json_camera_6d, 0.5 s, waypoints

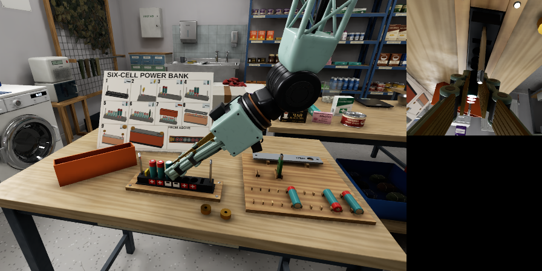R -71 87 560, -73 55 39, -19 39 -90, 16. Base. Camera 363, 1 -92 -40
{"arm": {"position": [-0.071, 0.087, 0.560], "rotation": [0.653, 0.735, 0.183, -0.187, 0.391, -0.901], "gripper": 0.016}, "base": [0.000, 0.000, 0.000]}

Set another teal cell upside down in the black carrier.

{"arm": {"position": [-0.070, 0.088, 0.560], "rotation": [0.656, 0.733, 0.182, -0.182, 0.387, -0.904], "gripper": 0.029}, "base": [0.000, 0.000, 0.000]}
